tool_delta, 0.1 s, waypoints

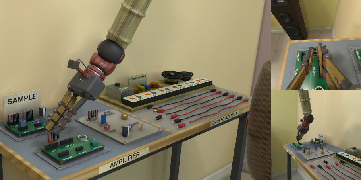R -199 428 972, -50 69 -52, -71 2 70, 12. Camera 509, 2 30 95, 100 -6 0

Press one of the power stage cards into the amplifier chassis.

R500500500500500500488
